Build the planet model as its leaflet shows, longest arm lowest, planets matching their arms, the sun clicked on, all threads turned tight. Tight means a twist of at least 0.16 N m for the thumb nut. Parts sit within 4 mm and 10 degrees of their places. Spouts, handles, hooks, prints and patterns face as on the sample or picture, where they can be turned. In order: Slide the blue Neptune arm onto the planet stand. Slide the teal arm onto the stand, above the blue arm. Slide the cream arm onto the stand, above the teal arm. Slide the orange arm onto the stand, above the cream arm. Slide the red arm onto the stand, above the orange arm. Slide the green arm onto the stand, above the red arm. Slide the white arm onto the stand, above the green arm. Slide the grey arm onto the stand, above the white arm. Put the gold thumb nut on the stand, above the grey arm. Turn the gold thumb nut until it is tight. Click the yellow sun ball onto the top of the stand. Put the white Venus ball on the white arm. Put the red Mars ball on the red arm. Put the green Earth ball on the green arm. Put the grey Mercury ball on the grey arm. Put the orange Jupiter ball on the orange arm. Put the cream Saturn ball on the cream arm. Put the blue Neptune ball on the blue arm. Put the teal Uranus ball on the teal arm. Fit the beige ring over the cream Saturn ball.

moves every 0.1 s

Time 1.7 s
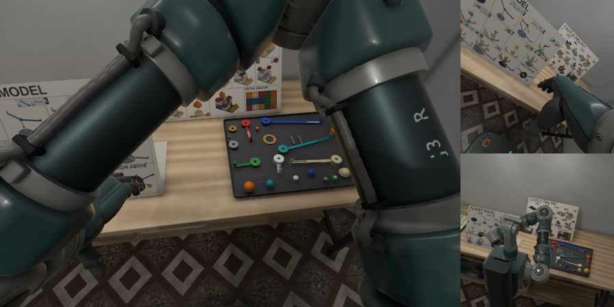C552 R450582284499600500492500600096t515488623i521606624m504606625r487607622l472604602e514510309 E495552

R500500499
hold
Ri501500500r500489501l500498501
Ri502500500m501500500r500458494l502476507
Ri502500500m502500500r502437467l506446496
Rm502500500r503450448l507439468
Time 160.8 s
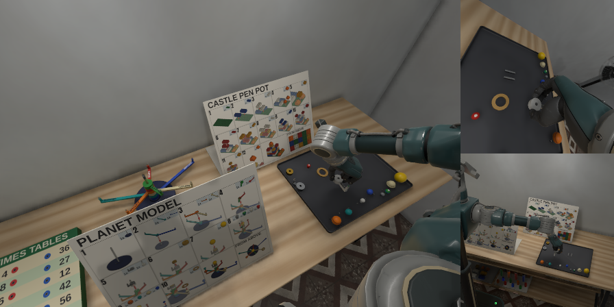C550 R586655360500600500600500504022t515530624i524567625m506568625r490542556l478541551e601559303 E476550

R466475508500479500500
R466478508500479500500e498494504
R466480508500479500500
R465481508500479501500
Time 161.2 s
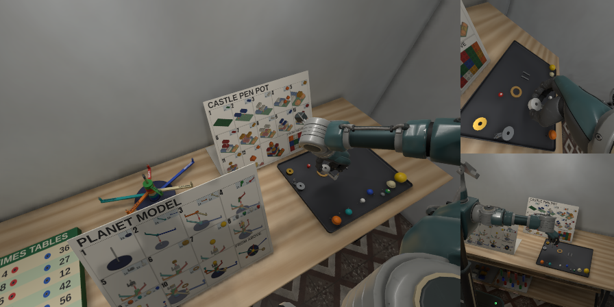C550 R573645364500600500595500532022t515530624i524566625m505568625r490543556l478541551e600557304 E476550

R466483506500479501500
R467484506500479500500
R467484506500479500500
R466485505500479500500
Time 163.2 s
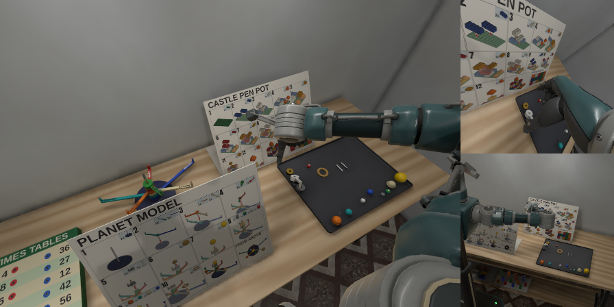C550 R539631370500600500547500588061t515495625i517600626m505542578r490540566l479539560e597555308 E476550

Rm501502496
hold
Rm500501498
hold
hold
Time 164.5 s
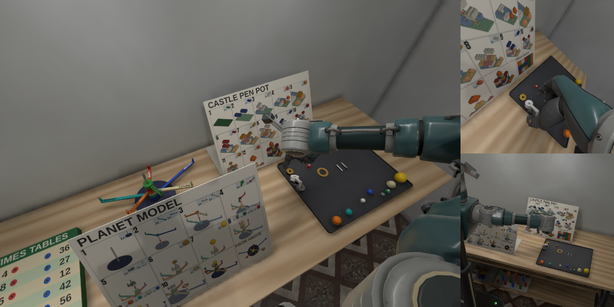C550 R547641365487599506578506563030t515517625i515579626m506544574r490540566l479539560e599558306 E476550

R513516488504520506500t500509500i500488500
R513516489504520505500t500509500i500488500
R513516489504520505500t500508500i500494500
R513516489505520505500t500504500i500496500
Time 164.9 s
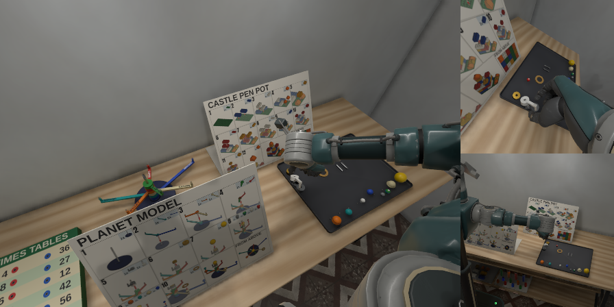C550 R552647361483597516591510540014t515527625i515568626m506544574r490540566l479539560e599559305 E476550

R513516489505520505500t500502499i500496499
R512515489505519504500t501506498i501491498m500500498r500500499l500500499
R509512490504515503500t500501500i500499500m500500501r500500501l501500500
R506509493503511502500m500500501r500500501l501500500
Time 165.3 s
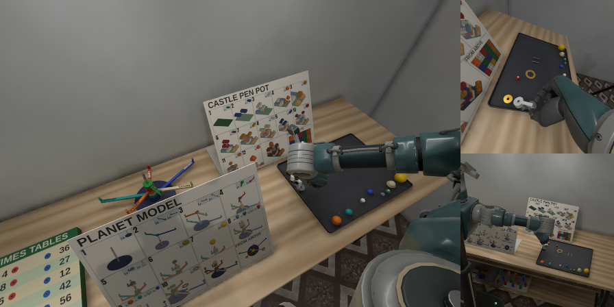C550 R557653358482595526597514518008t515530624i516563625m506543574r490540566l479539559e600561304 E476550

R503504496502506501500m500500501r500500501
hold
R500499498
hold
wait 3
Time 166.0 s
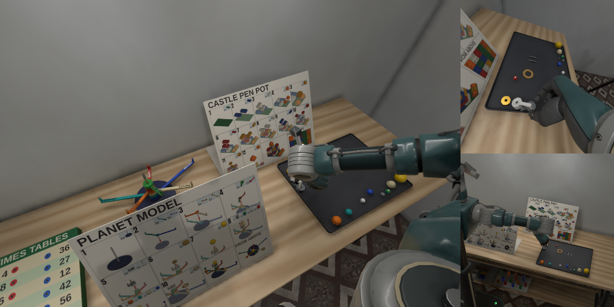C550 R557654357482595528598514515011t515528625i515565626m506543574r490540566l479539560e600562304 E476550

R500505501e497499504
R500511503
R500514504
R499513503
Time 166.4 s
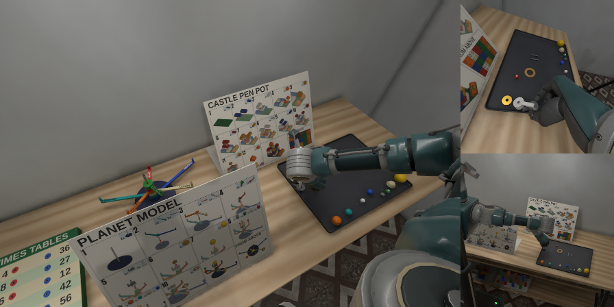C550 R558659359482595527598514515011t515528625i515565626m506543574r490540566l479539560e598562306 E476550

R499511502
R498509501
R499505500
hold
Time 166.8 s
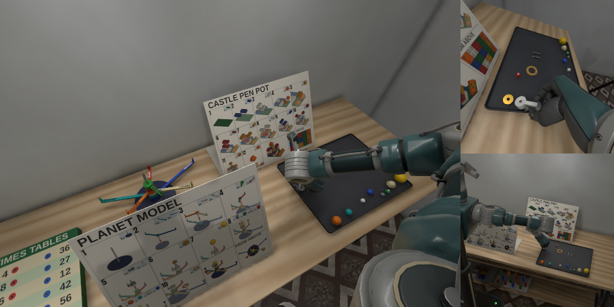C550 R557662360482594528598514515011t515528625i515565626m506543574r490540566l479539560e596564308 E476550

hold
hold
R500500499t500506500i500495500
hold
Rt500506500i500494500
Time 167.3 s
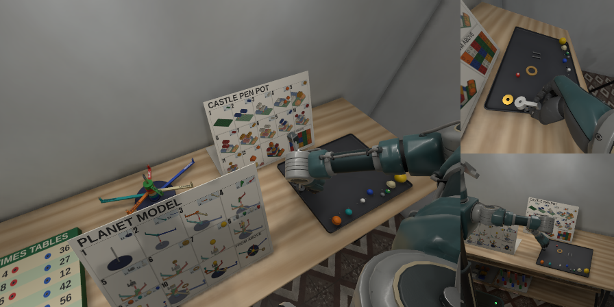C550 R557662360482595528598514515004t515533625i515561626m506543574r490540566l479539560e596564308 E476550

R499500499t500505500i501494500
Rt500505500i501494500
Rt500505500i501494500
Rt500504498i500495498r500500499
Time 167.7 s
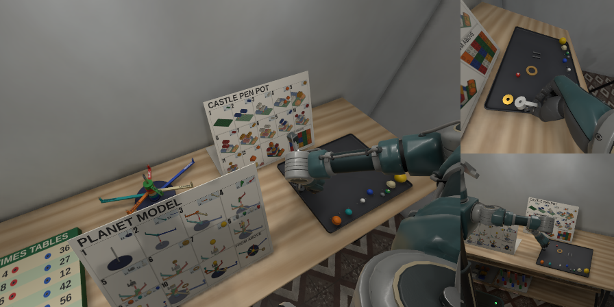C550 R557662360482594528598514515000t515536625i516557627m506543574r490540566l479539560e596564308 E476550

R500497499t501508497i501492497m500500497r500500497l500500498
R501494499l500500497
R503489500t501510497i502491497m500500497r500500497
R505484500m500500497r500500497l500500497
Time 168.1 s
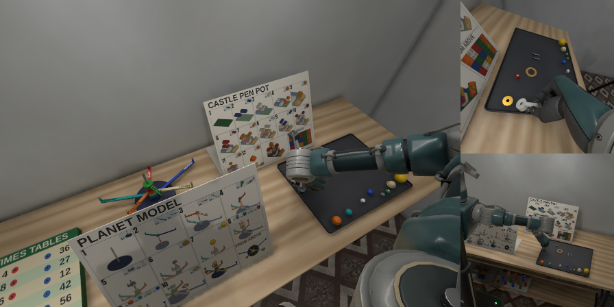C550 R558660360482595527598514515000t515537624i516556626m506544571r490540563l479539557e597563307 E476550

R506482499500500500500m500500497r500500497
R508483498499499500500
R508487499496497499500m500500497r500501498l500501498
R507491500492494498500
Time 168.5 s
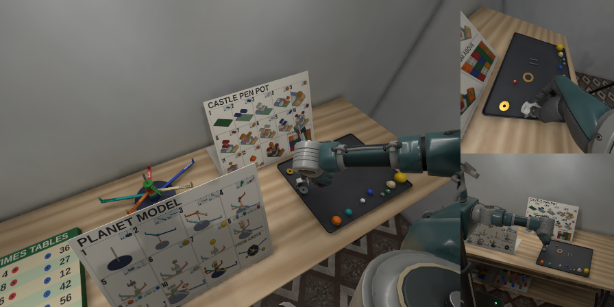C550 R561654360482596524598514517000t515537624i517556626m506544567r490540560l479540554e601561303 E476550

R506495501488491497500m500500497r500501498l500501498
R507497501485490495500
R507497501484489494500
R507497500484488494500m500501499r499501499l500501499
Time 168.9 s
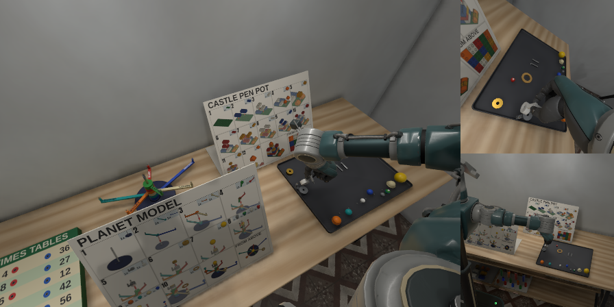C550 R564653360487599501595512528000t515537624i517556626m506544565r491541558l478541553e600560304 E476550

R508498500485488494500
R508498500485488493500
R508498500485488492500e490500512
R507498500485488491500e489499513
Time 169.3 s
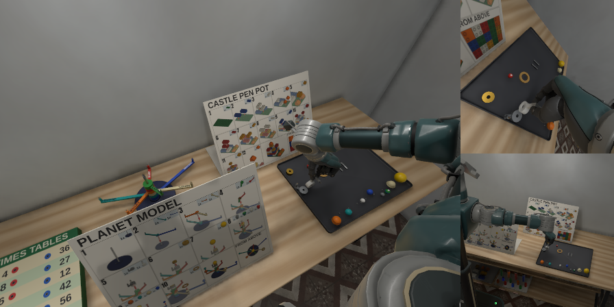C550 R568653359499598479591510541000t515537624i517556626m506545565r490542558l478541552e597560307 E476550

R507499500486489491500e488501513
R507499499486489490500e488501513
R507499499487488490500t503509498r500501500
R507499499487488490500
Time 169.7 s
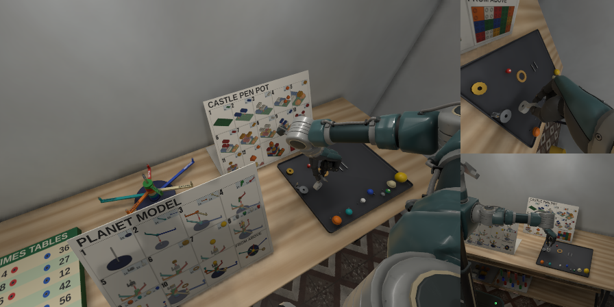C550 R572652359516591462584507554000t516537625i517556626m506545565r490542557l478542552e593560312 E476550

R507499499487488489500
R507500498487488488500
R506500498488488488500
R507500498488489488500
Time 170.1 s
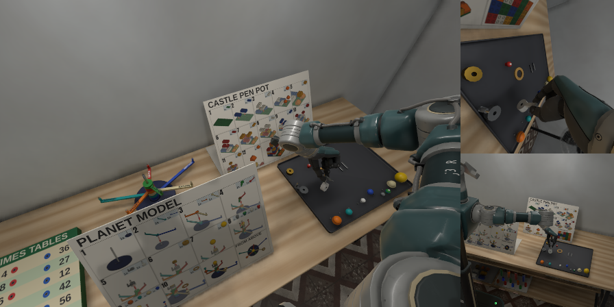C550 R576652358537579451575505566000t516537625i517556626m506545565r490542558l478541552e588561316 E476550

R507500498489489487500
R507500498489488487500
R506500498490488487500
R506500498491488486500
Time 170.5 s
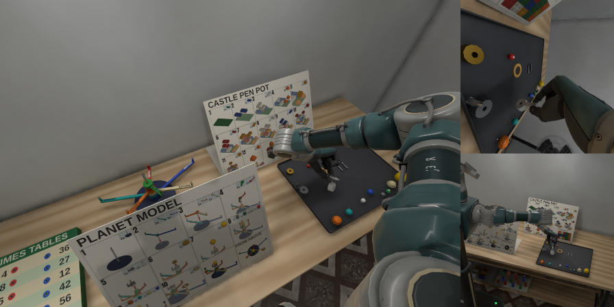C550 R579651358558563448565503576000t517537625i517556626m506545565r490542558l478541552e582563320 E476550

R506501497491488486500
R505503497491488486500e484507509
R505504497493490487500t500509497e483508509
R503504498495492490500
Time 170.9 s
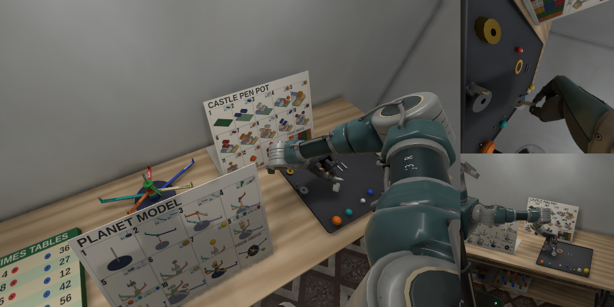C550 R582653357575545452553501585000t517537625i517556626m506545565r490542558l478541552e576567324 E476550

R503506498497495493500
R503510498
R502510498
R501506498
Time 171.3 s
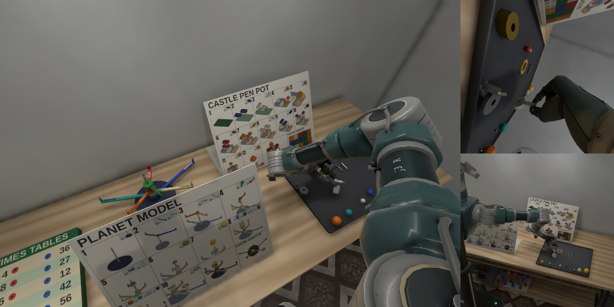C550 R584656357579541454551501586000t516537625i517556626m506545565r490542558l478541552e573570325 E476550

hold
hold
hold
hold
R500501499
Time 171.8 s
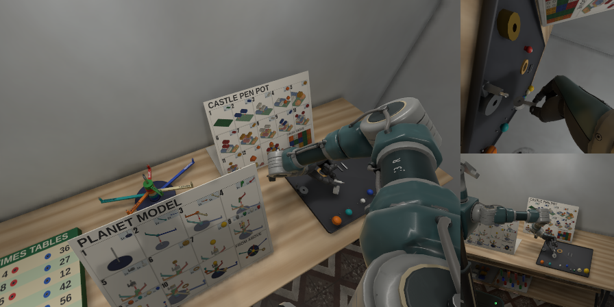C550 R584657357579541454550501586000t516537625i517556626m506545565r490542558l478541552e573570325 E476550

R500504499
R499506499t500508498l501500501
R498506499m500500501
R497504500500500501500
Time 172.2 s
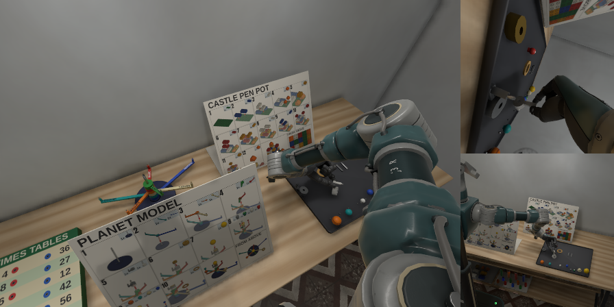C550 R583659357579541454550501586000t516536625i517556626m506545565r490542558l479541553e572572325 E476550

R495502501i501492498r500500501
R494502502501500502500
R494502502502500503500
R494503502503500504500
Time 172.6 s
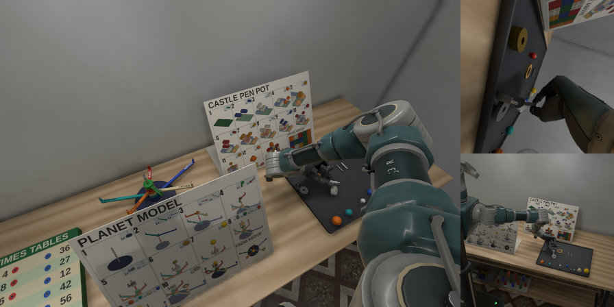C550 R581660358577544454550501586000t516537625i517557626m506545566r490542559l479541553e572572325 E476550

R494503502503500505500
R494504502503500505500
R495503502503500505500
hold
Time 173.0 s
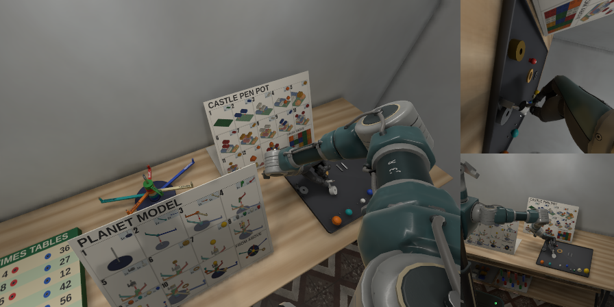C550 R579662360574551456550501586000t516537625i517557626m506545566r490542559l479541553e572572325 E476550

R499500499
hold
hold
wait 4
R499501499502500504500
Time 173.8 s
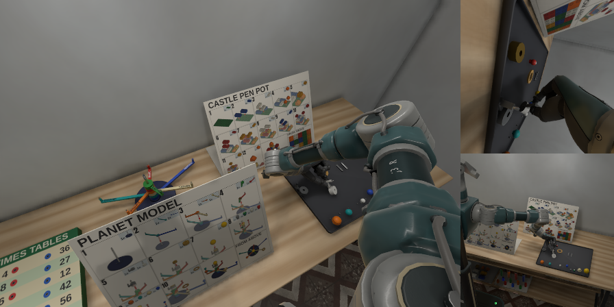C550 R579662360574552456550501586000t516537625i517557626m506545566r490542559l479541553e572572325 E476550

R497503500504500507500
R496504501506500510500e516498491
R496505501507500512500
R497506500508500513500
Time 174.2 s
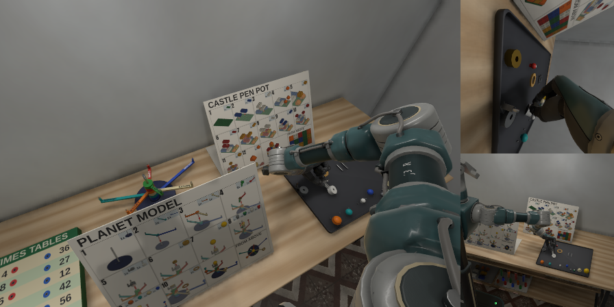C550 R577664361565565461550501587000t516537625i517557626m506545566r490542559l479541553e577571322 E476550

R497506500508500513500
R497507500508500513500
R498507499507500511500
R499505499505500509500
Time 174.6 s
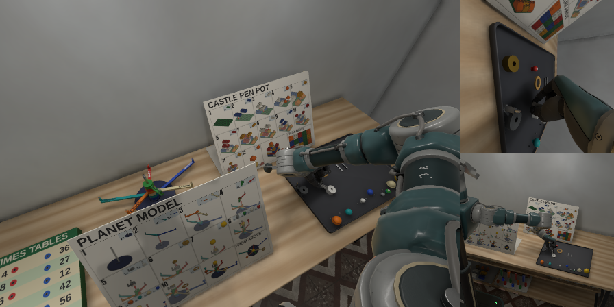C550 R576668361554578469550501587000t516537625i517557626m506545566r490542559l479541553e583569319 E476550

R499503499503500506500
hold
hold
R500499499
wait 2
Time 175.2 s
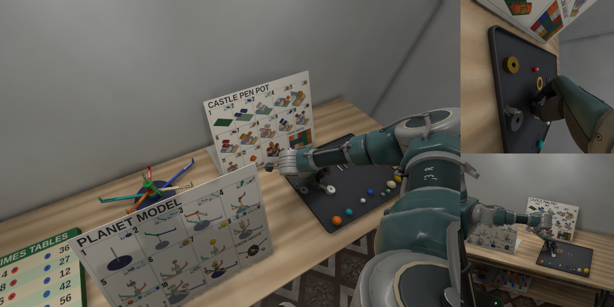C550 R576669362551581470550501587000t516537625i517557626m506545566r490542559l479541553e585569317 E476550

Rt501504499i500496499
Rt499500500i500500501
Rt500499500i500501500
Rt500498500i500501500
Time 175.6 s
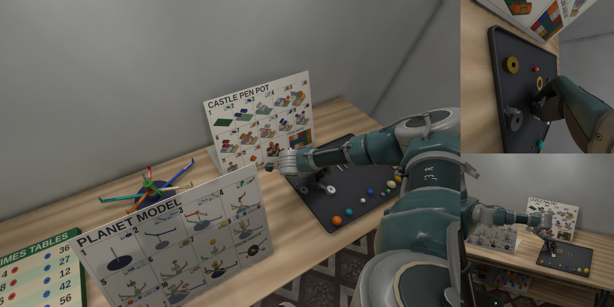C550 R576669362551581470550501587001t515535625i517558627m506545566r490542559l479541553e585569317 E476550

Rt500498499i500502499
Rt500497500i500503500
Rt500493500i499508499m500499503r500500502l500499502
Rt500489500i499511499m500499505l500498504
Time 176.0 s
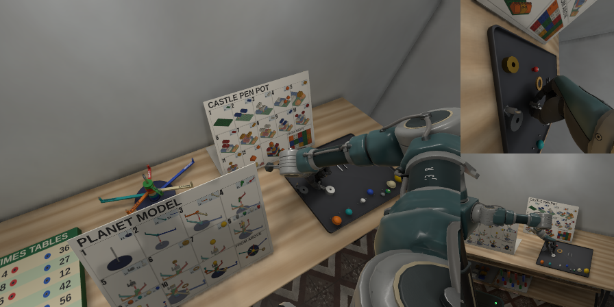C550 R576669362551581470550501587006t515532625i516561626m506544566r490542559l479541553e585569317 E476550

Rt500485499i499515499m500501504r500497504l500500503
Rt499483500i499516500m500501503r500498504l500500503
Rt499486500i499514500m500500502l500500502
Rt500491500m500499504r500500502
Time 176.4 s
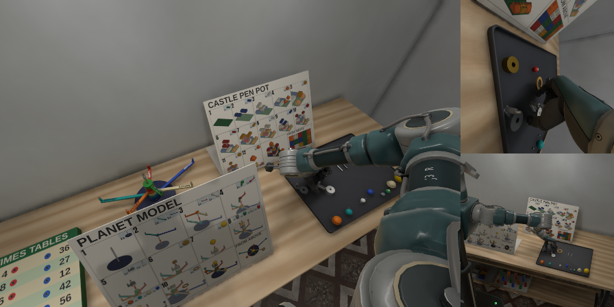C550 R576669362551581470550501587034t515513625i515580626m506545571r490540564l478540558e585569317 E476550

Rr500500502
Rl501500501
hold
Rl500499501
Rl500499501
hold
R499498499
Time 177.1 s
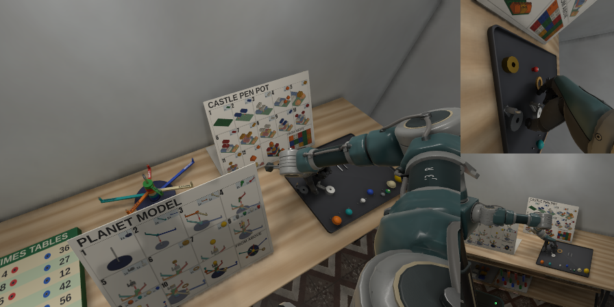C550 R576669362551581470550501587040t515509625i515584625m506544574r490540566l478539560e585569317 E476550

R500496499
R500493499502500502500
R501490498504501505500
R501487498506501509500
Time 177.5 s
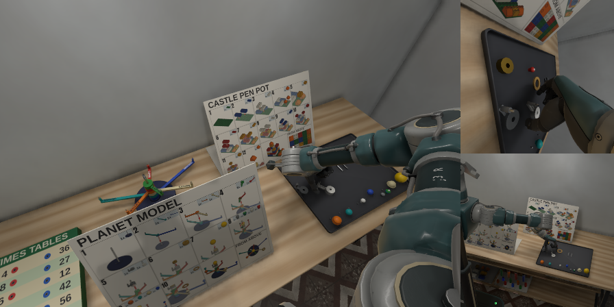C550 R576666361547584472550501587040t515509625i515584625m506544574r490540566l478539560e588568315 E476550

R501483498507502512500
R503481496509502515500
R505483494510502516500
R509487492510502516500
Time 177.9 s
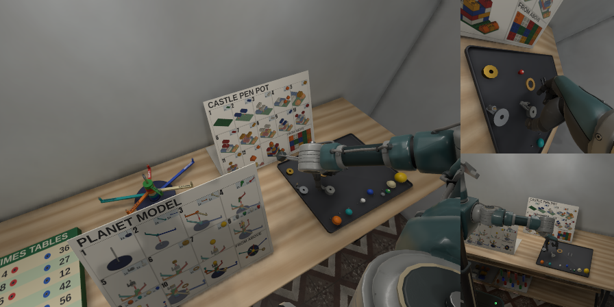C550 R577660361528594482552500585040t515509625i515584625m506544574r490540566l478539560e598562306 E476550

R511492490510503516500
R514496489510503515500
R515498488510502515500
R514499489509502513500
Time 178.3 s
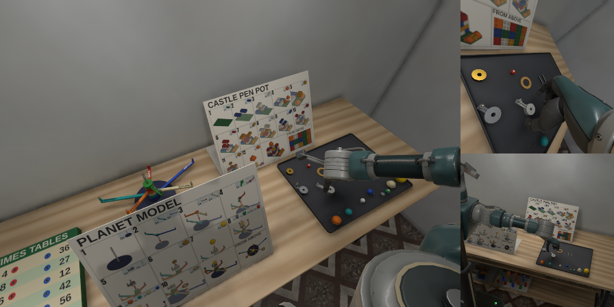C550 R582659357508600495555500584040t515509625i515584625m506544574r490540566l478539560e607558293 E476550

R511499490507502510500
R506499494504501507500
R502499496502500503500
hold
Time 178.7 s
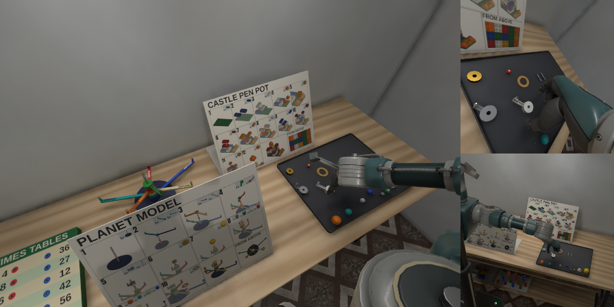C550 R584658356500600500556500583040t515509625i515584625m506544574r490540566l478539560e610555286 E476550

hold
hold
Ri501502500m500500501
Rt500495501i502507501m499501512
Rt500488501i505512501m498511533
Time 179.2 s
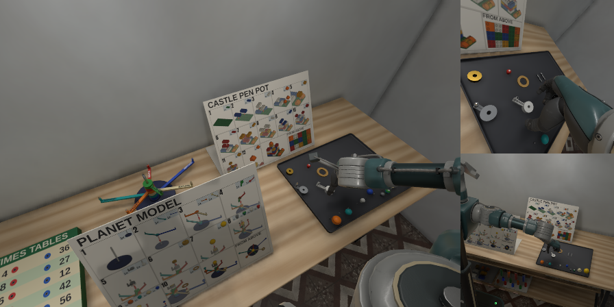C550 R584659356500600500556500583045t515506625i516589626m506544582r490540566l478539560e611555286 E476550

Rt500482499i506518499m499541546
Rt500485497i506513498m501555535
Ri504508498m502548516
Rt500496499m502527502
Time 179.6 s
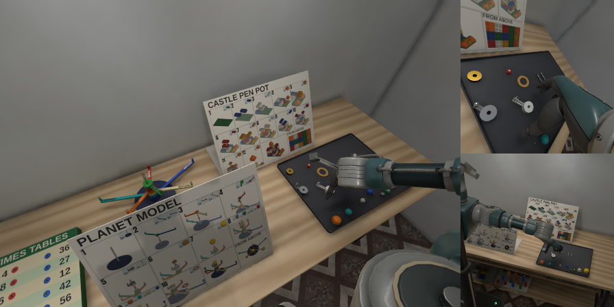C550 R584659356500600500556500583096t515489623i523603625m506600626r490540566l478539560e611555286 E476550

hold
Rm500504500
hold
hold
Rt500505501i500494501m500494500
